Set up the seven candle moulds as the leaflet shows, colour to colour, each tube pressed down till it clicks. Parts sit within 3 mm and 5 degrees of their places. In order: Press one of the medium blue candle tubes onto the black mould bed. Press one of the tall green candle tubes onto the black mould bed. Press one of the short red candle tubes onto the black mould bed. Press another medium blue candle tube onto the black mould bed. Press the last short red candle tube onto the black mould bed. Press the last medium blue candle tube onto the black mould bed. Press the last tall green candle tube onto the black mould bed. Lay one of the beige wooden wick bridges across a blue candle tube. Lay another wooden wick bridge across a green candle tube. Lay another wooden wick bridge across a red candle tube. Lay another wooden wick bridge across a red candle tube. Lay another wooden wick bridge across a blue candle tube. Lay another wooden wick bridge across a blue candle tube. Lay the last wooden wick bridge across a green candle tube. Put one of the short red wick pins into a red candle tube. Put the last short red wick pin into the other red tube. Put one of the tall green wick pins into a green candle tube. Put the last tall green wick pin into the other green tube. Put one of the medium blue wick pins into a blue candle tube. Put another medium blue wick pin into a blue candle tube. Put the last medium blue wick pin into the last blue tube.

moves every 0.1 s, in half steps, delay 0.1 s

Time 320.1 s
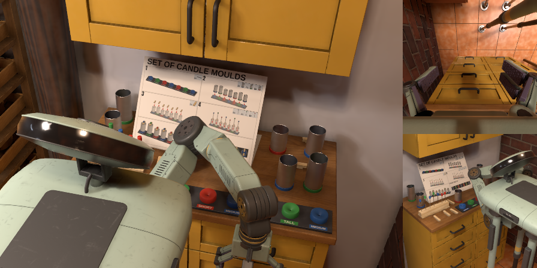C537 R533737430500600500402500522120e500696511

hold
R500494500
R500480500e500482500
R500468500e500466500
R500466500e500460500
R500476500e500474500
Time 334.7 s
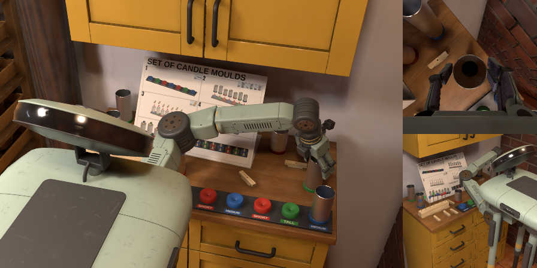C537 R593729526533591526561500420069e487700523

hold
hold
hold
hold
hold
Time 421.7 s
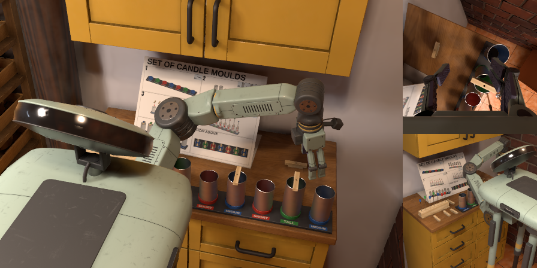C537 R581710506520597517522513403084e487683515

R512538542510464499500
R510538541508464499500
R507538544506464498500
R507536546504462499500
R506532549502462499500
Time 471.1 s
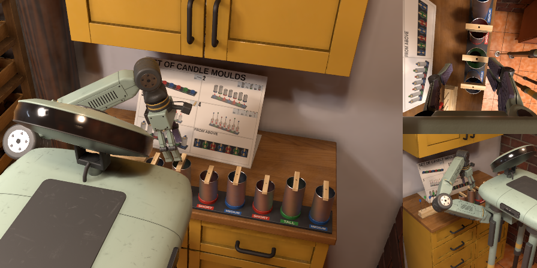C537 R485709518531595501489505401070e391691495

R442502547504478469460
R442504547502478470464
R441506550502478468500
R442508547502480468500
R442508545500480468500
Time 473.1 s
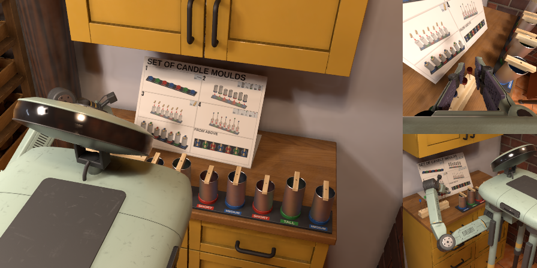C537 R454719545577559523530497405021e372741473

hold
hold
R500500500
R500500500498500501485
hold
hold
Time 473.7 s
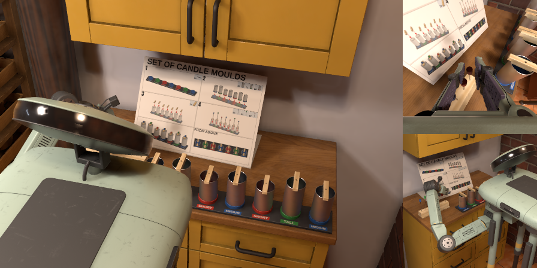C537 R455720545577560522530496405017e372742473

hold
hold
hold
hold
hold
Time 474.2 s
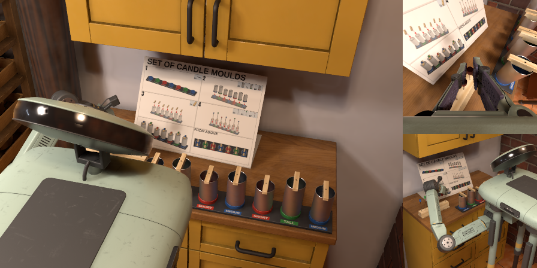C537 R455720545577560522530496405013e372742473

R500484500
R498466501
R499454503
R502452499
R511454496502502499500
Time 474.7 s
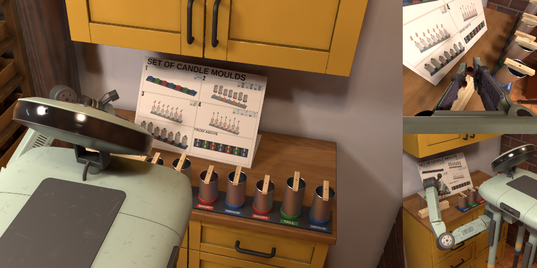C537 R455714545577560522530496405012e372738475

R526456489502504499500
R550458479502508499500
R570460470500512500500
R589462463500514500500
R596464459502516499500
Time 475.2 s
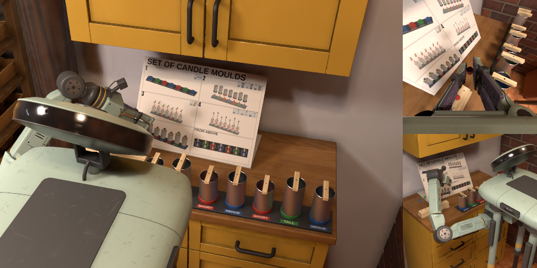C537 R464703541578560518525497403012e373728481

R597466456502516499500e525454542
R597468456502516499500e527454542
R600468453501516497500
R600470453501516497500
R602472452501516497500
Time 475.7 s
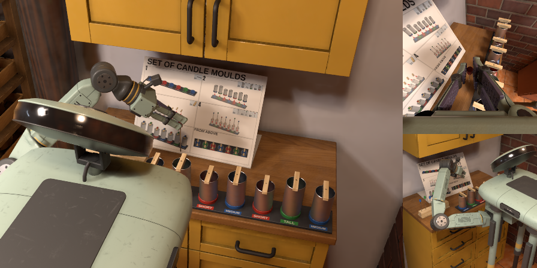C537 R490694530579560508511498401012e381716492

R600474451501516497500
R601476449501516496500
R599480449501516496500
R600490451501516497500
R601498451501516497500
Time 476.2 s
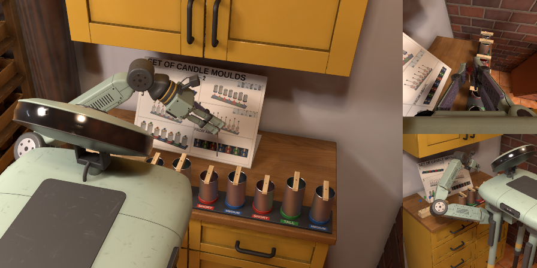C537 R519687515581559496495499400012e398701507

R601510451499516498500
R596520452500514500500
R583526459501512502500
R569526466499512503500
R549522477499508503500
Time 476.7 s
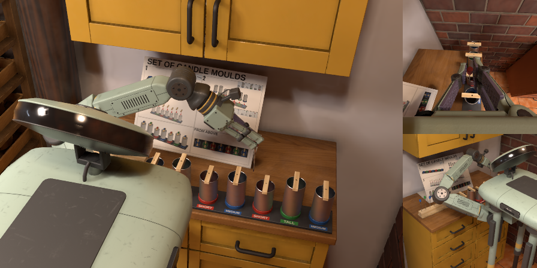C537 R541690503579560486483499401012e412694515

R535518486501506502500
R519508494500502500500
hold
hold
hold
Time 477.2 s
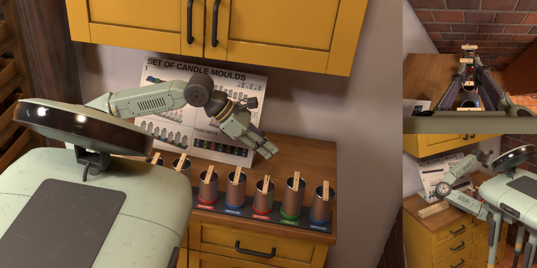C537 R549694500578561482479499402012e419692518

R500502500
R500506500
R497508499501502502500
R498510501
R500510500
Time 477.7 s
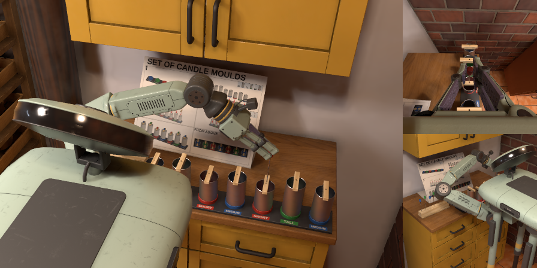C537 R549695500577561482478499402012e419693518

R500510500
R500510500
hold
R500504500
hold
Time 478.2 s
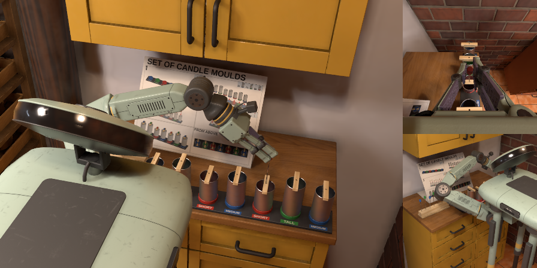C537 R549697500577561482478499402012e418694518

hold
R500516500
R500532500
R500546500
R500550500
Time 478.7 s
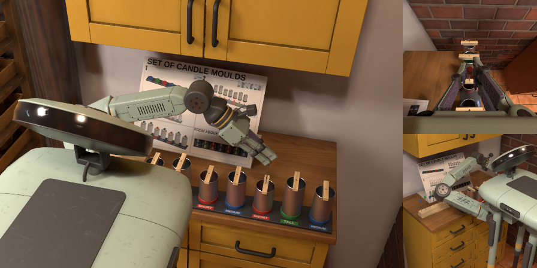C537 R549701500577561482478499402012e418695519

R500552500
R498552501
R498546501
R500542500
R500528500
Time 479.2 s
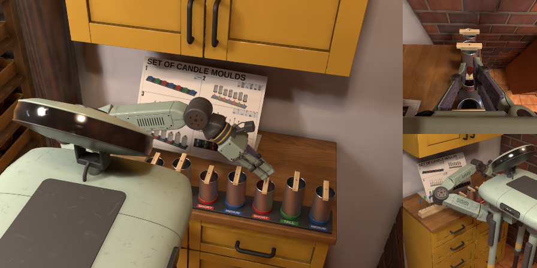C537 R549714500577561482478499402012e415701519

R500518500
R500508500
hold
hold
hold
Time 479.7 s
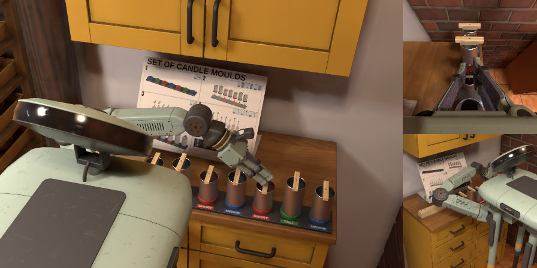C537 R549718500577561482478499402012e414702519

R500500500500500500510
R500500500500500500509
hold
hold
hold
hold
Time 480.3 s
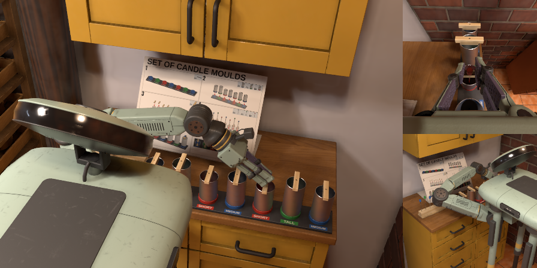C537 R549718500577561482478499402022e414702519

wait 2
R500480500
R496462501
R478460510
R455472522501498502500
R431480534501496504500
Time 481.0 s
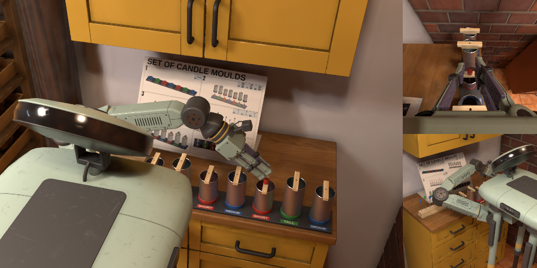C537 R546712501577561482478499402022e414701519

R415482542501496504500
R402484548501496504500
R397486552499496504500
R397488550500496506500e441530457
R396490548502496506500e447526455
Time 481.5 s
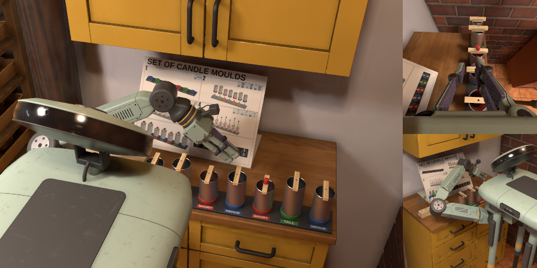C537 R522707513576564486482499402022e398709511

R396492548502496506500
R394496549499496504500
R395500546499494504500
R393502547502494506500
R391506546502494506500
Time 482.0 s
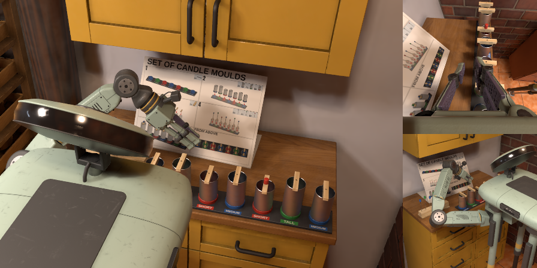C537 R492706527574567490487500401022e384719497

R393512545501496504500
R393514545501496504500
R395516544502494506500e477514463
R394520543502494506500e480510467
R398522541501494504500e481516470
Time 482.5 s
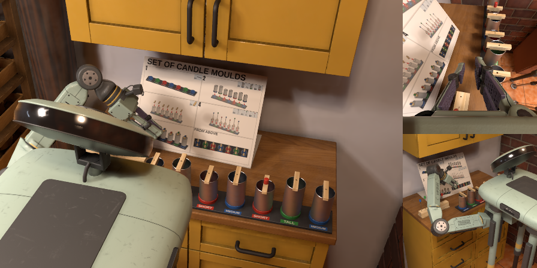C537 R467709537572569494491501400022e378725489

R410522539501494504500
R423522535
R443516526501496504500
R460512518
R479508512
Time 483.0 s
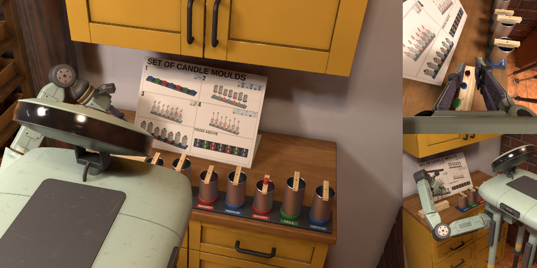C537 R447713546571570498495502400022e375729484

R493504504
hold
hold
hold
R506514500
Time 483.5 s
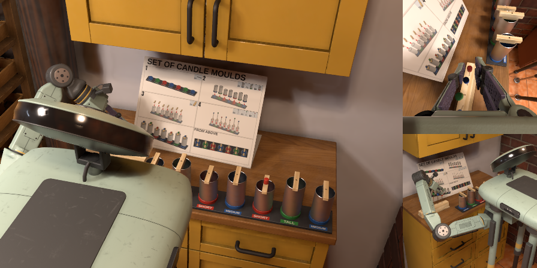C537 R446714547571570498495502400022e375729484

R513526500
R515530501
R511524501
R506514500
hold
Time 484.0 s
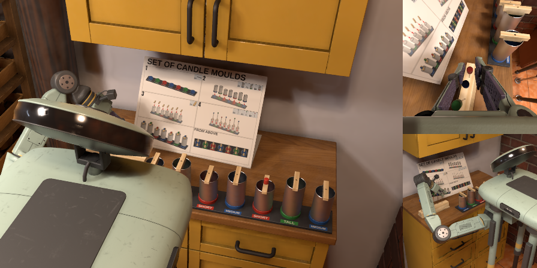C537 R448720547571570498495502400022e375732484

hold
R500498500500500500485
hold
hold
hold
hold
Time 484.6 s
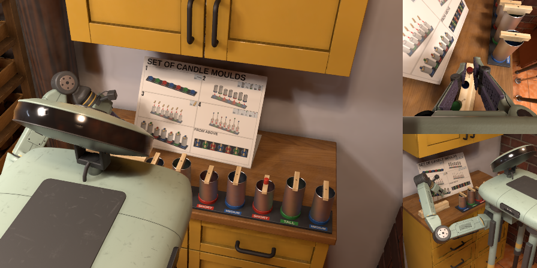C537 R448720547571570498495502400013e375733484

hold
hold
hold
R500484500
R499466498
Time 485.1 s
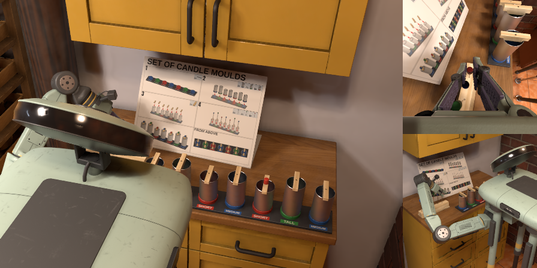C537 R448720547571570498495502400013e375732484

R499456498
R503454497
R509454490499498498500
R521456480501498497500
R542456467502496495500
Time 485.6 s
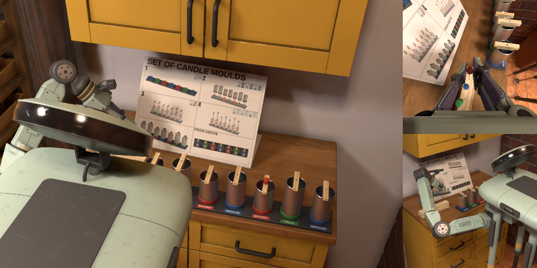C537 R449709546571570498496502400013e376726485

R560452454504496492500
R572450450504496492500e497474491
R580444449504496492500
R586440454
R586440456501498496500
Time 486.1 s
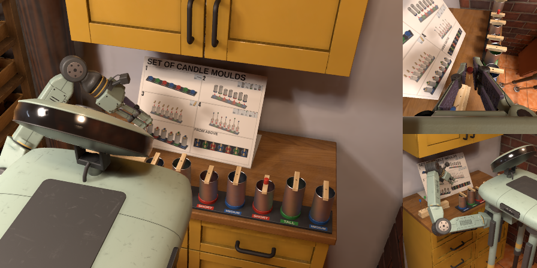C537 R464697535574567503500505400013e376718484

R589446457499498496500
R591452456497498497500
R590468454
R588484453496498499500
R581510453494498502500e519458506
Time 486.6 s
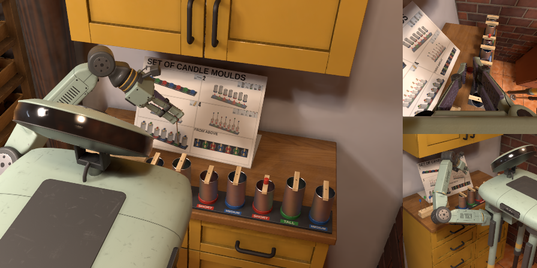C537 R490683521575566504502504400013e383701490

R575528453495498504500
R565540457495498504500
R555542462495498504500
R537534473
R525526481496500501500
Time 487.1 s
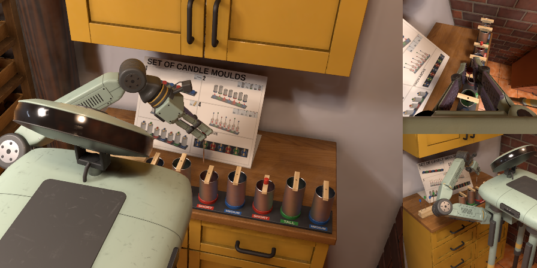C537 R507691510572569502504499400013e387694491

R513514489498500501500
hold
hold
hold
R500502500
R501508502499500503500
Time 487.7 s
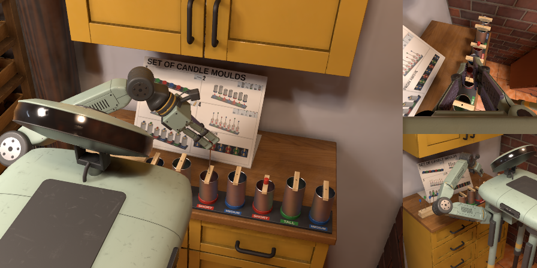C537 R509694508572569502504498400013e387694491

R501510502
R501510502
R500510500
R500512500
R500508500
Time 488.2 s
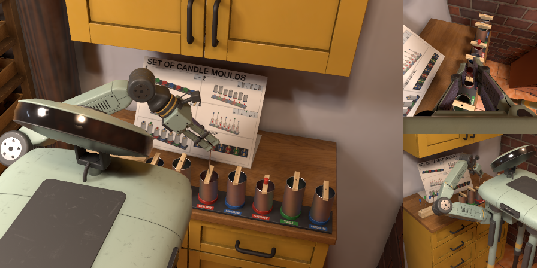C537 R510696508571570501504498400013e387694491

R500504500
hold
hold
R500516500
R500534500
R500546500
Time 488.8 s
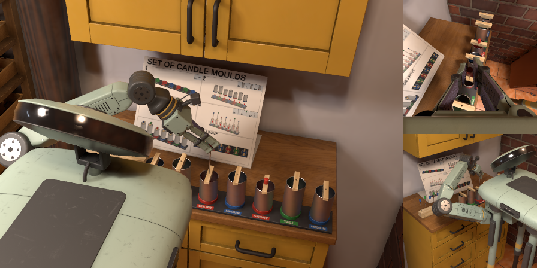C537 R510698508571570501504498400013e386695491

R497550499
R499554498
R499552498
R500546500
R498540501
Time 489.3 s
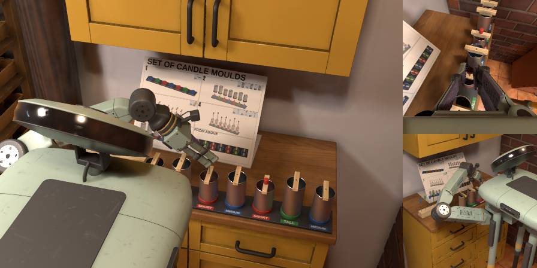C537 R510712508571570501504498400013e383702490

R500530500
R500518500
R500508500
hold
hold
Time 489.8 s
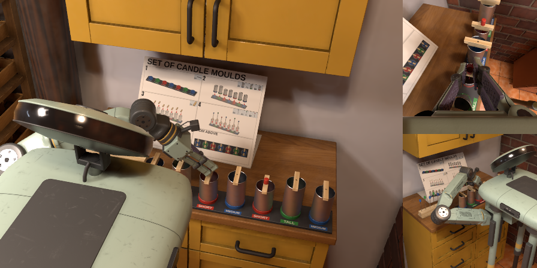C537 R510718508572570501504498400013e382704490

R500500500500500500510
R500500500500500500509
hold
hold
hold
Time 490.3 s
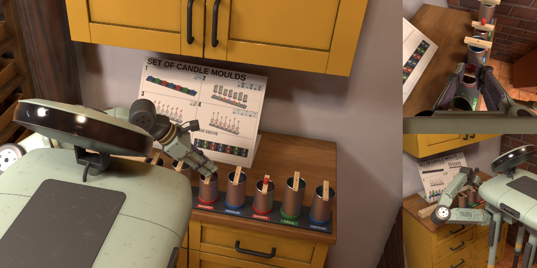C537 R510718508572570501504498400022e382705490

hold
R499482498
R496464501
R484458508502498499500
R468466517501496497500
R445470531502494493500e472530467
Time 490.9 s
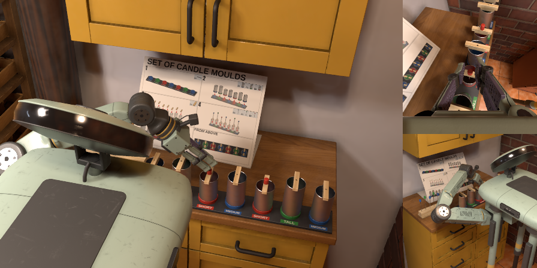C537 R508712509572570502504498400022e382703490

R428472542502492489500e467546458
R414476546502492489500
R407482549502492489500
R407490551502490489500
R404492552502490489500
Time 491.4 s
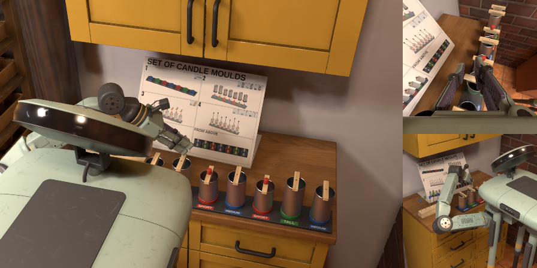C537 R489706519577563508511500401022e374715480

R405494549502490489500
R402496548502490489500
R404498548502490489500
R402500548502492489500e492544469
R402500548502492489500
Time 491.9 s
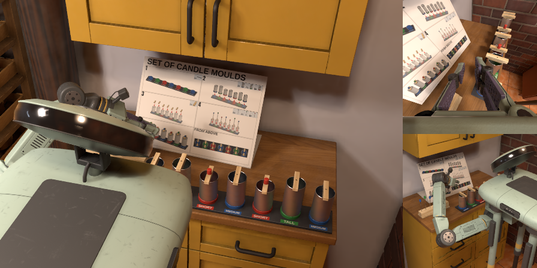C537 R464704532583553516519500402022e370731471

R406502547502490489500
R406506547502490487500
R409510544502492487500
R422512537502494489500
R437514532501494491500
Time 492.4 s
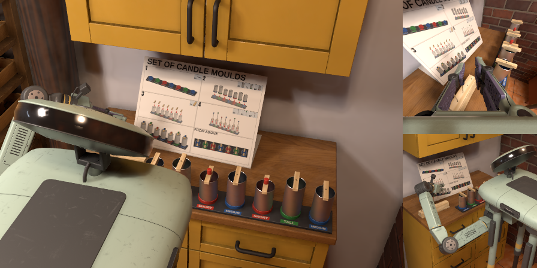C537 R437705545588541524527499404022e370743466

R453514524500494494500
R470512517501496496500
R484506510
R495502504
hold
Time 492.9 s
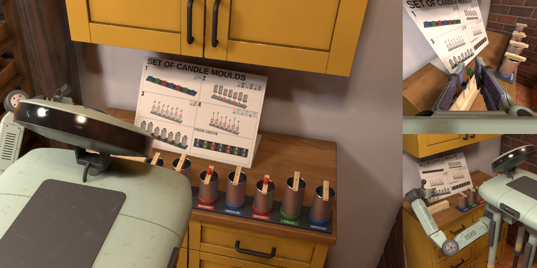C537 R428708550589537527530498405022e370746466

hold
R509512501
R516524505
R516526505
R514522504e501508496
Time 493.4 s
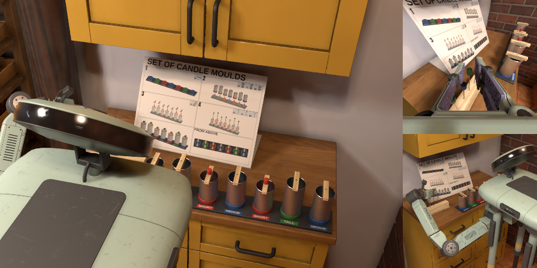C537 R430711551589537527530498405022e371748466

R509512501
hold
R500500500
R500500500500500500485
hold
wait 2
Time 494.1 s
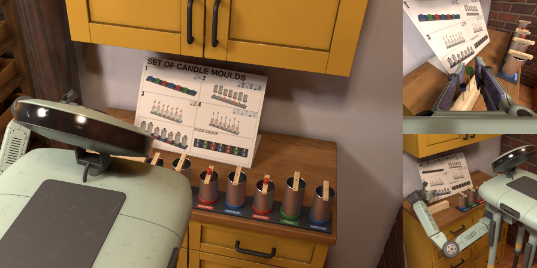C537 R432713551589537527530498405022e371749465

hold
hold
hold
hold
hold
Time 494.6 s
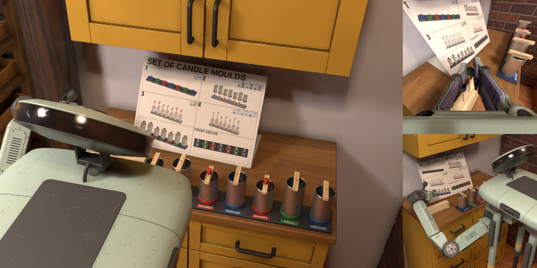C537 R432713551589537527530498405013e371749465

hold
hold
hold
R500482500
R501464502
R501456502
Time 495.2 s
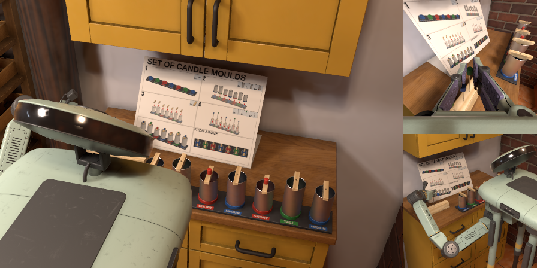C537 R432712551589537527530498405012e370748466

R502454499
R503452490498500501500
R507448478496502501500
R524446464494504502500
R545446451492506503500
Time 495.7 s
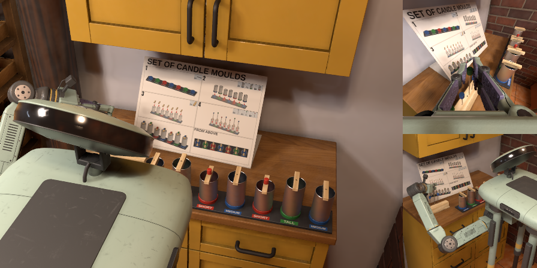C537 R432700549589538526529497404012e369738468

R565448444493508504500
R578452444494512502500
R588456449494512502500e503458514
R594462453496512499500e507458521
R600464458497512499500e508462525
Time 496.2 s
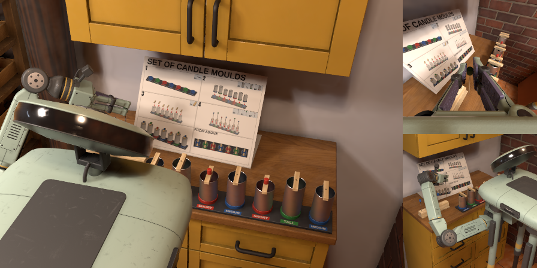C537 R449686536589543517522492403012e369727470

R602470465499512498500
R606470470499512498500
R604476471501512497500
R607478472501512497500
R609482473503512497500e528460543
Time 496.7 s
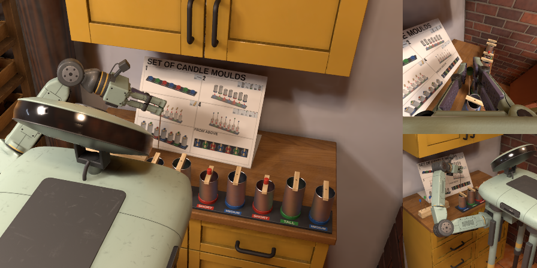C537 R479678525590543506511491401012e375714482

R609488473503512497500
R607492472503512497500
R608496469501512497500
R605500468501510496500
R609502465502510495500
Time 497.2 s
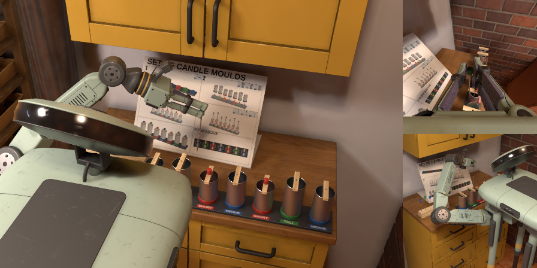C537 R505675518591542497501493400012e383705492

R609504465503512497500
R607506466503512497500
R607508466502510495500
R606508464502510495500
R604508464502510495500e569454534
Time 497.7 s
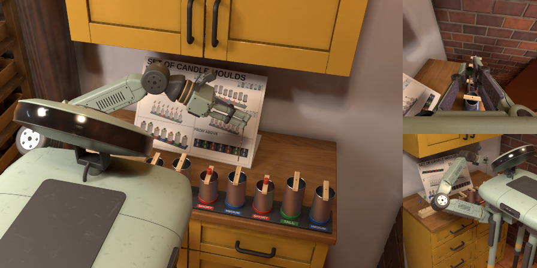C537 R533676508591539489490494401012e398694504

R603508467502510495500e572460532
R601510468502508495500e583482546
R591510469502508495500e586504553
R574506475502506495500e571506541
R555504481502504495500e559508531
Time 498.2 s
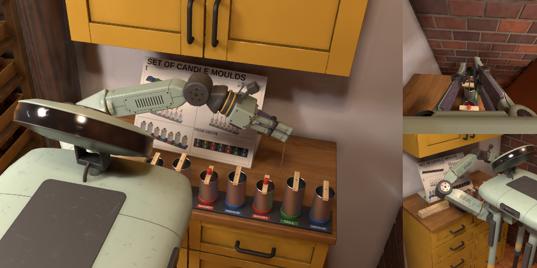C537 R561679498591536480480497402012e422688517

R540504488e544512523
R520502497499502498500e526510514
R506500500e508506506
Re501502502
hold
